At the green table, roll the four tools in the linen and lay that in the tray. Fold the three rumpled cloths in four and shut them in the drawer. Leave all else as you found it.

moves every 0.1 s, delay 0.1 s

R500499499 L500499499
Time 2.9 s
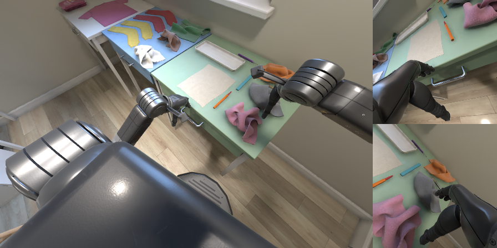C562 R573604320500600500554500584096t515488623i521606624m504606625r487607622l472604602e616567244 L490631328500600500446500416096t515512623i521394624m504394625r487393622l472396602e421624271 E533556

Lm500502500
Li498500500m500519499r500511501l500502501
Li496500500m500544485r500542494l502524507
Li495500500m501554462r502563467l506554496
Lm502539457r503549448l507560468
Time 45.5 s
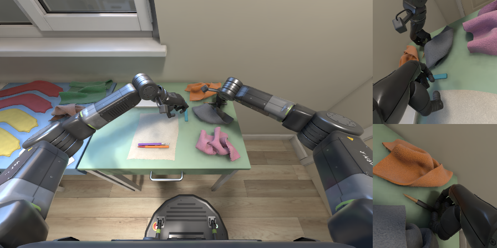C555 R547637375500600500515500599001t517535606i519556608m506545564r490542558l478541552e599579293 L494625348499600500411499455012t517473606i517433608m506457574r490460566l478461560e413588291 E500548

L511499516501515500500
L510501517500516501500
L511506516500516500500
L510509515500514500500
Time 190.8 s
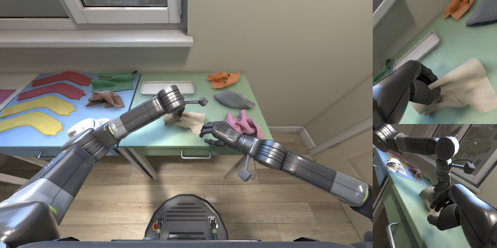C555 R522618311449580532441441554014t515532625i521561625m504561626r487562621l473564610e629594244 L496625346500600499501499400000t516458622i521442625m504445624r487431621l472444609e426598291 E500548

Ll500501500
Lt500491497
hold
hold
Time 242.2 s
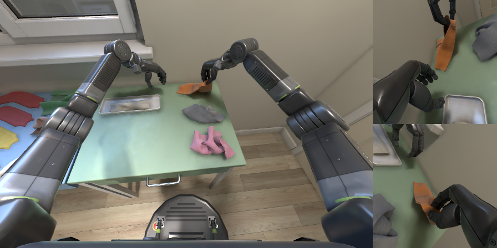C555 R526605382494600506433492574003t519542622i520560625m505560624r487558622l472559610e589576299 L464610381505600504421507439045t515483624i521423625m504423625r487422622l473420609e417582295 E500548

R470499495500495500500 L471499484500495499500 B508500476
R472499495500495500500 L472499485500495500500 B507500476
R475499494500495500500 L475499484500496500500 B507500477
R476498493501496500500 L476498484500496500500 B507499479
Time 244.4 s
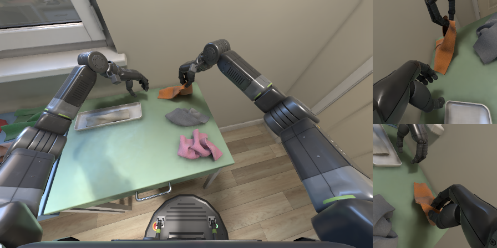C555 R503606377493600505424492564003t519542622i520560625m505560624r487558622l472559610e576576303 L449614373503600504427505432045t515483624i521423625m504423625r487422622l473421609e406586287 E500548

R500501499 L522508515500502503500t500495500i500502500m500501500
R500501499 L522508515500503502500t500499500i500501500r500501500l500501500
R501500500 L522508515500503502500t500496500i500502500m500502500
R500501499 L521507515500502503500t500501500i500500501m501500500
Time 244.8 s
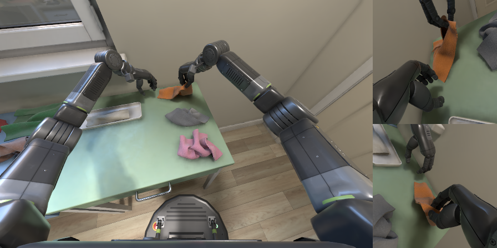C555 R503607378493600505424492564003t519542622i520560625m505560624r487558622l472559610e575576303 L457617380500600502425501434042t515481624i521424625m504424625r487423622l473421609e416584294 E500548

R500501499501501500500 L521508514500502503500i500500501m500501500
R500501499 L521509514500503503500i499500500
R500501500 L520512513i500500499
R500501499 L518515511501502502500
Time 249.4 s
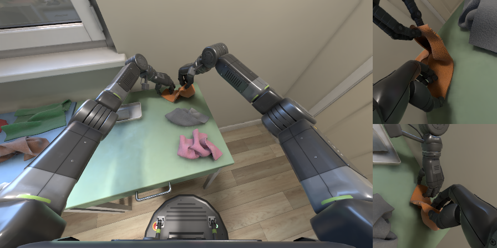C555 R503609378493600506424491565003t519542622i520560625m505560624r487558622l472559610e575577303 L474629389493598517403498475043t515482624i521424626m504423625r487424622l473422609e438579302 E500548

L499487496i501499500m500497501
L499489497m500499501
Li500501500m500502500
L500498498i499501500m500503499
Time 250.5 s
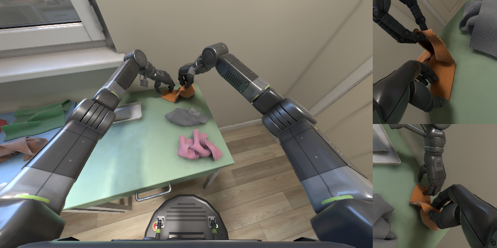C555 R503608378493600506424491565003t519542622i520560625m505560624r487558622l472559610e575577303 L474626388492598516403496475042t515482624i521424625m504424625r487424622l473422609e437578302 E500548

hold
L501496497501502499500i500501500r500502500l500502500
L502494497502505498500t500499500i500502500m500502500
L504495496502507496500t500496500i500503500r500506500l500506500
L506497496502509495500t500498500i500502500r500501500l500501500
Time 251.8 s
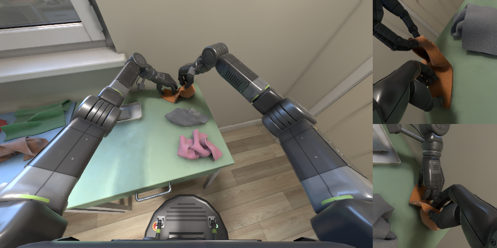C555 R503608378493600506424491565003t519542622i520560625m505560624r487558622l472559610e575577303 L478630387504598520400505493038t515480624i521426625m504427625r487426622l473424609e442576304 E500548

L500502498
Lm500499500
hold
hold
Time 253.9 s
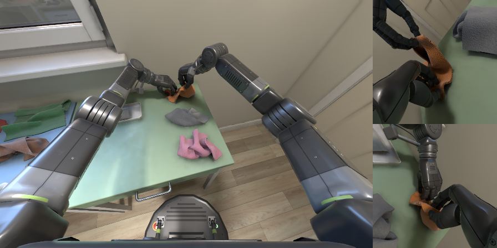C555 R503609378493600506424491565003t519542622i520560625m505560624r487558622l472559610e575577303 L479631388516596521402518493008t516461621i521439623m504435624r487437621l472435609e443577304 E500548

L502501497500500498500t500495499i500505500m501503500r500503500l500503500
L501501497500500497500t500495499m501503500
L502501497r500502500l500502500
L502501497t500494498i500505499m500503500r500503500l500503500
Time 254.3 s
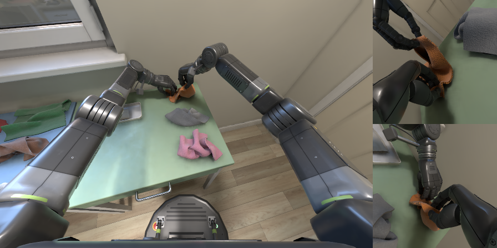C555 R503608378493600506424491565003t519542622i520560625m505560624r487558622l472559610e575577303 L480631388520596521403522493004t516459621i521442624m504438624r487440621l472438609e444576304 E500548

L502500497t501493498m500503500
Lm500503500
Lt501492498i499505499m500503500r500502500l500502500
Li499506498r500502500
Lt501491497m500503499r500503500l500502500
L501501497i500507498m500504499l500502500
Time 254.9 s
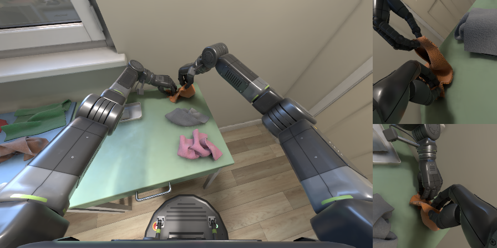C555 R503609378493600506424491565003t519542622i520560625m505560624r487558622l472559610e575577303 L481631388520596521403522493002t516459622i521442624m504441624r487444622l472442609e444575304 E500548

hold
hold
Lt501490496r500501500
Li499507497l500501500
hold
Lr500501500
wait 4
R502495500 L498495496499497501500i500508498
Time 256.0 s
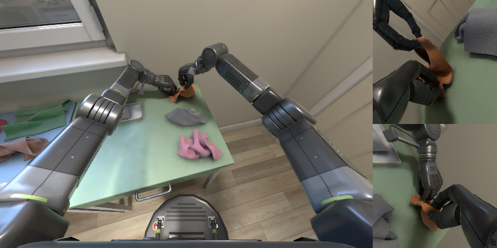C555 R503609378493600506424491565003t519542622i520560625m505560624r487558622l472559610e575577303 L481631388520596521403522493001t516459622i521443624m504442624r487445622l472444609e445575304 E500548

R503491502 L496488495498494502500
R503485503501500501500 L493480493497491502500e468521489
R502481503501499502500 L492473493497489502500t501490496m500503499r500501500
R503479503502498502500 L490471491497488501500
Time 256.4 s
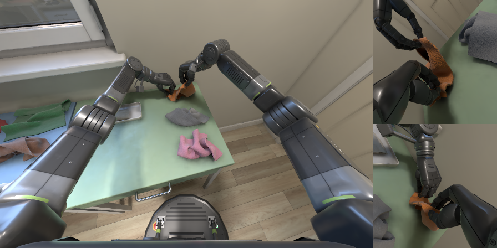C555 R504604379492599506424490564003t519542622i520560625m505560624r487558622l472559610e575575303 L478624386515597519404519481000t516459622i521443625m504444624r487446622l472445609e433584300 E500548

R503480503502498502500 L489471491497487500500
R502481503502498503500 L488472491497486499500i499508497l500501500
R502480503502498503500t498509497 L487473491497486498500t501489496
R501480502503498503500 L487474491498486498500
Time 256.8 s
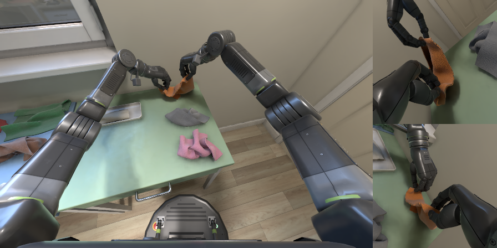C555 R504596381488599509423485562003t519542622i520560625m505560624r487558622l472559610e575572304 L473614383512598518409518463000t515459622i521444625m504444624r487447622l472445609e422586296 E500548

R500480501503498503500i500493498r500499500 L487472492498486498500
R499480499503498504500t498509496 L487473491498486498500r500501500
R498480498503498504500m500497499 L487473491499486497500
R497480498503498504500i500492497 L488473491499487497500
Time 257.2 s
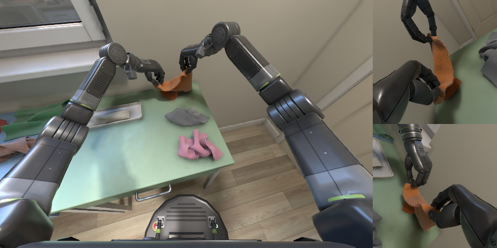C555 R504589382483598512422479559003t519543622i521560625m504560624r487557622l472559610e576571304 L468603380512598518419520445000t515458622i521443625m504444624r487447622l472445609e414586292 E500548

R496479498503498504500 L488472490499488496500
R496480497503498505500 L489473490500490496500
R496481496503498505500i500492498 L488473489501490496500
R497481496503498504500 L489473489501491496500
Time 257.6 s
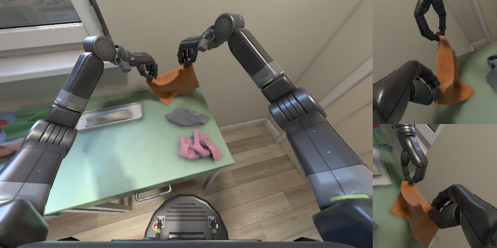C555 R502581381477596516422472556003t519543622i521560625m504560624r487557622l472559610e577570304 L463593376514597520429524433000t514458622i521444625m504443624r487448622l472445609e408585289 E500548

R497481496503497504500 L489473488501492495500
R497480496503497504500 L490473488502492495500
R498480496503498504500e502493501 L490473488502492496500
R499480496502499503500 L491473489502493496500
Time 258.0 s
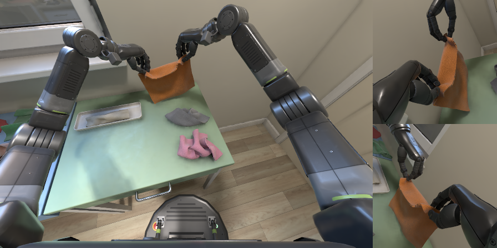C555 R500573380471594519422466552003t519542622i521560625m504560625r487557622l472559610e577568304 L459582372518595525439530426000t514458622i521444625m504443624r487448622l472445609e402584286 E500548

R500480495502499503500t498510497 L492472490503494496500
R500480495502498503500 L494472490503494497500
R501481495502498502500r500499500l500499500 L495471491503495497500
R501480496501498502500t498510496i500491497m500496499r500498500 L497470491503495497500
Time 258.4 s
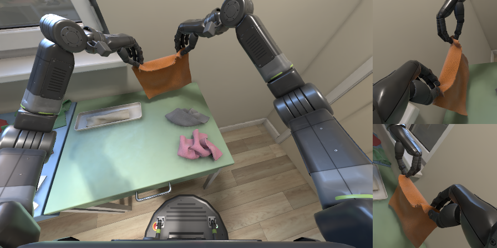C555 R499566379468592520422462549002t519543622i521561625m504561625r487557622l472558610e578566305 L456571369520593530447536423000t514458622i521443625m504443624r487448622l472445609e399582284 E500548

R501480495501498502500 L497470492503496498500
R501482495501499502500m500495498l500499500 L498473493503497499500
R502486496501499502500i499490497 L499477494502497499500
R502488497501499502500 L500482495502498499500
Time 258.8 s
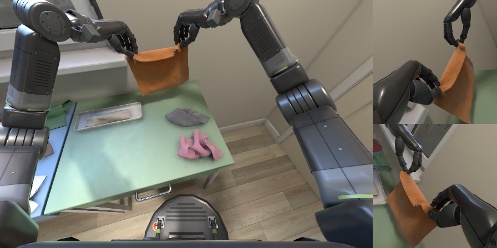C555 R499559378465591521422459547002t519543622i521561626m504560625r487555622l472557610e578564305 L455561366521591535452541422000t514458622i521443625m504443624r487448622l472445609e398578285 E500548

R502491498t498510496 L500487496501498499500
R501494498 L500493497
hold
hold
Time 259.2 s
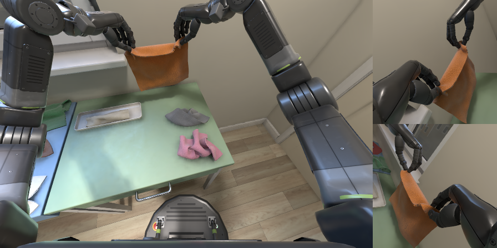C555 R499557377463591521422458546002t519543622i520561626m504560625r487555622l472557610e578563305 L455557365521591536454542421000t514457622i521443625m504443624r487448622l472445609e398577285 E500548

hold
hold
hold
hold
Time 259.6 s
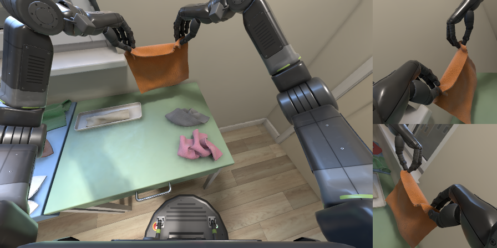C555 R499557377464591521422458546002t519543622i520561626m504560625r487555622l472557610e578563305 L455557365521591536454542421000t514457622i521443625m504443624r487448622l472445609e398577285 E500548

hold
hold
hold
hold
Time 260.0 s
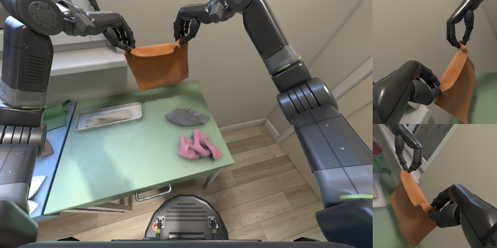C555 R499557377464591521422458546002t519543622i520561626m504560625r487555622l472557610e578563305 L455557365521591536454542421000t514457622i521443625m504443624r487448622l472445609e398577285 E500548

hold
hold
hold
hold
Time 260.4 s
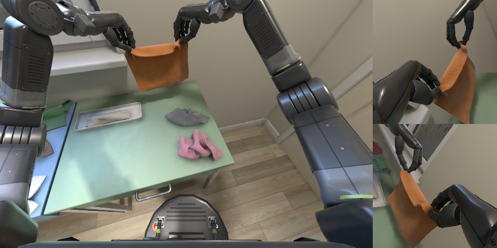C555 R499557377464591521422458546002t519543622i520561626m504560625r487555622l472557610e578563305 L455557365521591536454542421000t514457622i521443625m504443624r487448622l472445609e398577285 E500548

hold
hold
hold
hold
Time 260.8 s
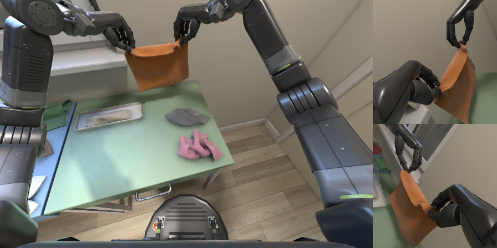C555 R499557377464591521422458546002t519543622i520561626m504560625r487555622l472557610e578563305 L455557365521591536454542421000t514457622i521443625m504443624r487448622l472445609e398577285 E500548

hold
hold
hold
hold
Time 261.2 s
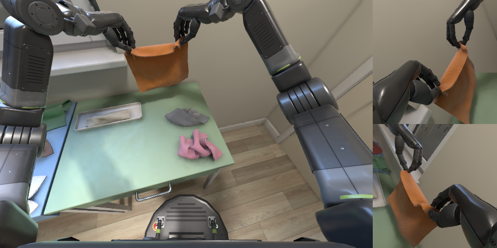C555 R499557377464591521422458546002t519543622i520561626m504560625r487555622l472557610e578563305 L455557365521591536454542421000t514457622i521443625m504443624r487448622l472445609e398577285 E500548

hold
hold
hold
R500499499 L502498499
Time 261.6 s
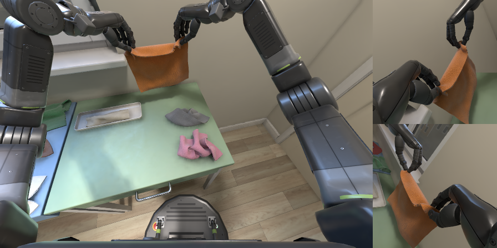C555 R499557377464591521422458546002t519543622i520561626m504560625r487555622l472557610e578563305 L455557365521591536454542421000t514457622i521443625m504443624r487448622l472445609e398577285 E500548

R499499498
R499499498 L503498499
R499499498 L503498499
hold
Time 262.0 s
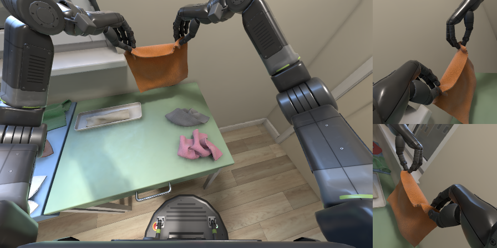C555 R499557377464591521422458546002t519543622i520560626m504560625r487555622l472557610e578563305 L455557366521591536454542421000t514457622i521443625m504443624r487448622l472445609e398577286 E500548

L502498499
hold
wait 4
B496501504
B485502516
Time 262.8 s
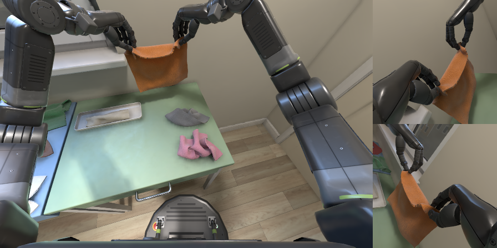C555 R498557377463591521422458546002t519543622i520560626m504560625r487555622l472557610e577563305 L456557366521591536454541421000t514457622i521443625m504443624r487448622l472445609e398577285 E500548

R500498497 B468503533
R499496493501500500500 B453504548
B444506557
R499496494 B443506558
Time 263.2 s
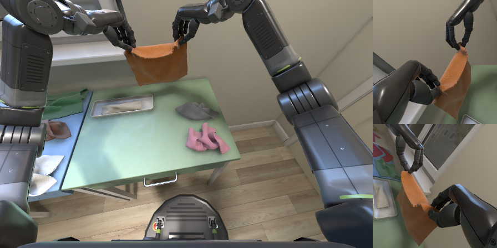C555 R498556376463590521422457546002t519543622i520560626m504560625r487555622l472557610e578563305 L456556364521591536454542422000t514457622i521443625m504443624r487448622l472445609e398577285 E500548

L501501503500500500500 B447505554
B459504543
L505501504 B475503526
hold
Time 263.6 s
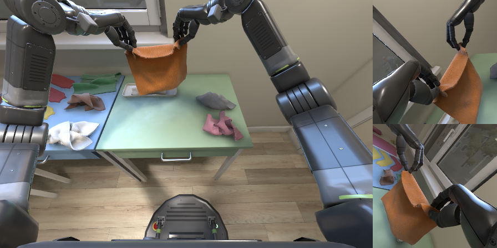C555 R499557378464591522422458546002t519543622i520560626m504560625r487555622l472557610e578563307 L456557367522591536454542422000t514457622i521443625m504443624r487448622l472445609e400577288 E500548

hold
hold
hold
hold
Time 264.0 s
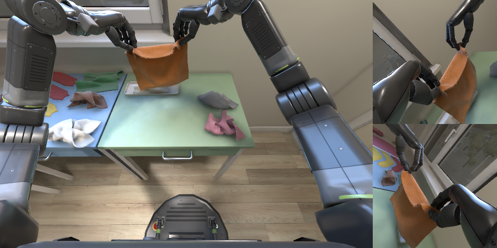C555 R498558377463591521422458547002t519543622i520560626m504560625r487555622l472557610e577563304 L456558366521591536454541421000t514457622i521443625m504443624r487448622l472445609e398577285 E500548

R500495494
hold
hold
hold
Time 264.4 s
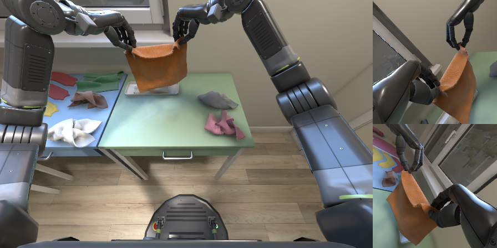C555 R498557377464591521422458546002t519543622i520560626m504560625r487555622l472557610e578563306 L456557366521591536454542422000t514457622i521443625m504443624r487448622l472445609e399577286 E500548

hold
hold
hold
hold
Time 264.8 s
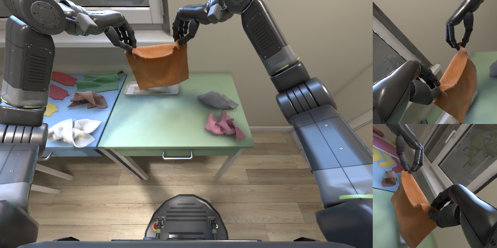C555 R498557377463591521422458546002t519543622i520560626m504560625r487555622l472557610e578563305 L456557366521591536454542422000t514457622i521443625m504443624r487448622l472445609e399577286 E500548

hold
hold
hold
hold
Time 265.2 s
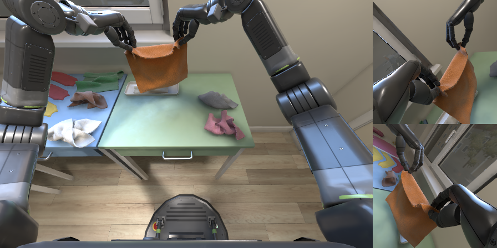C555 R498557377463591521422458546002t519543622i520560626m504560625r487555622l472557610e578563305 L456557366521591536454542422000t514457622i521443625m504443624r487448622l472445609e399577286 E500548

hold
hold
hold
hold
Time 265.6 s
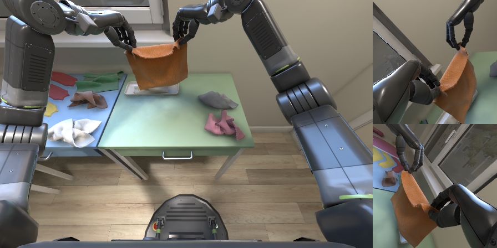C555 R498557377463591521422458546002t519543622i520560626m504560625r487555622l472557610e578563305 L456557366521591536454542422000t514457622i521443625m504443624r487448622l472445609e399577286 E500548

hold
hold
hold
hold
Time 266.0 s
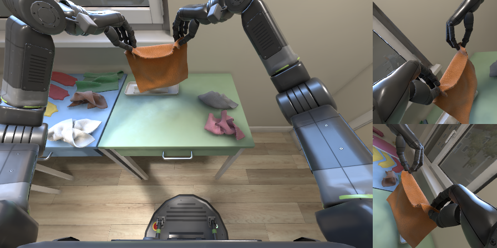C555 R498557377463591521422458546002t519543622i520560626m504560625r487555622l472557610e578563305 L456557366521591536454542422000t514457622i521443625m504443624r487448622l472445609e399577286 E500548

hold
hold
hold
hold
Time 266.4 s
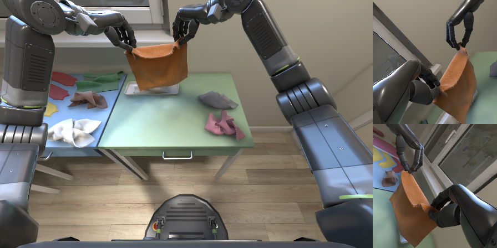C555 R498557377463591521422458546002t519543622i520560626m504560625r487555622l472557610e578563305 L456557366521591536454542422000t514457622i521443625m504443624r487448622l472445609e399577286 E500548

hold
hold
hold
hold
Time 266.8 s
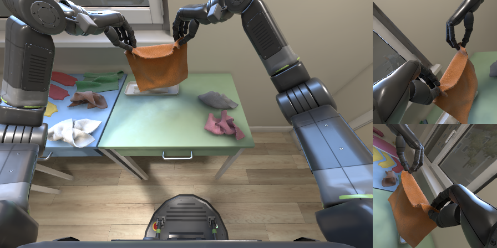C555 R498557377463591521422458546002t519543622i520560626m504560625r487555622l472557610e578563305 L456557366521591536454542422000t514457622i521443625m504443624r487448622l472445609e399577286 E500548

hold
hold
hold
hold
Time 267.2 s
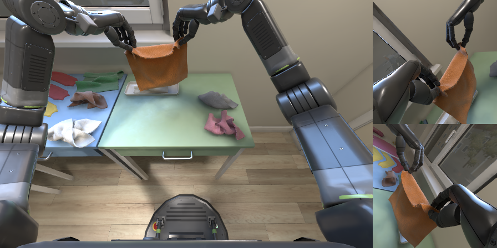C555 R498557377463591521422458546002t519543622i520560626m504560625r487555622l472557610e578563305 L456557366521591536454542422000t514457622i521443625m504443624r487448622l472445609e399577286 E500548

hold
hold
hold
hold
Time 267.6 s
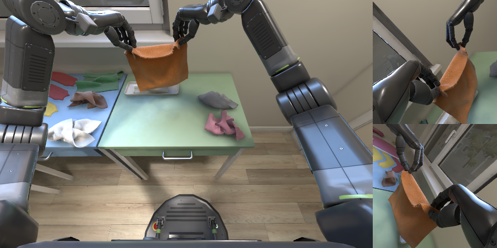C555 R498557377463591521422458546002t519543622i520560626m504560625r487555622l472557610e578563305 L456557366521591536454542422000t514457622i521443625m504443624r487448622l472445609e399577286 E500548

hold
hold
hold
hold
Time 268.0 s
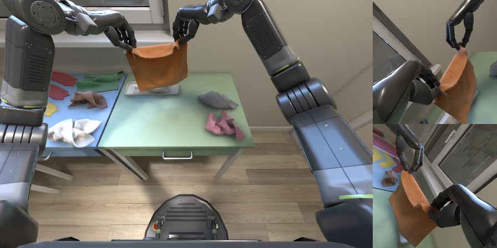C555 R498557377463591521422458546002t519543622i520560626m504560625r487555622l472557610e578563305 L456557366521591536454542422000t514457622i521443625m504443624r487448622l472445609e399577286 E500548

hold
hold
hold
hold
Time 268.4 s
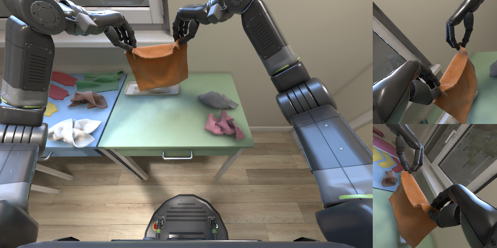C555 R498557377463591521422458546002t519543622i520560626m504560625r487555622l472557610e578563305 L456557366521591536454542422000t514457622i521443625m504443624r487448622l472445609e399577286 E500548

hold
hold
hold
hold
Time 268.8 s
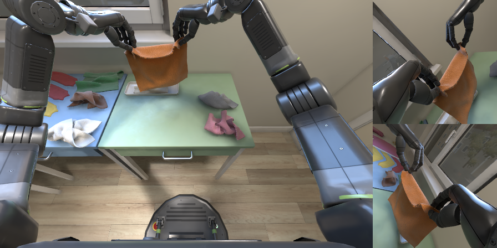C555 R498557377463591521422458546002t519543622i520560626m504560625r487555622l472557610e578563305 L456557366521591536454542422000t514457622i521443625m504443624r487448622l472445609e399577286 E500548

hold
hold
hold
hold
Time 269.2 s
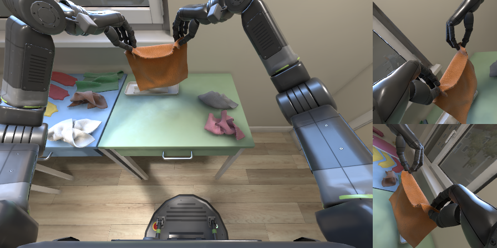C555 R498557377463591521422458546002t519543622i520560626m504560625r487555622l472557610e578563305 L456557366521591536454542422000t514457622i521443625m504443624r487448622l472445609e399577286 E500548

hold
hold
hold
hold
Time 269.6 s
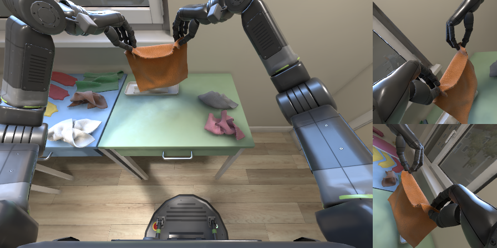C555 R498557377463591521422458546002t519543622i520560626m504560625r487555622l472557610e578563305 L456557366521591536454542422000t514457622i521443625m504443624r487448622l472445609e399577286 E500548

hold
hold
hold
hold
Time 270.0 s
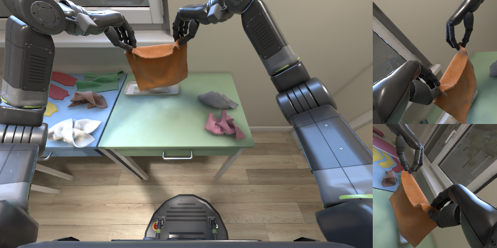C555 R498557377463591521422458546002t519543622i520560626m504560625r487555622l472557610e578563305 L456557366521591536454542422000t514457622i521443625m504443624r487448622l472445609e399577286 E500548

hold
hold
hold
hold
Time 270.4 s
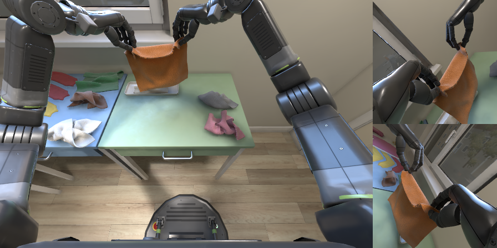C555 R498557377463591521422458546002t519543622i520560626m504560625r487555622l472557610e578563305 L456557366521591536454542422000t514457622i521443625m504443624r487448622l472445609e399577286 E500548

hold
hold
hold
hold
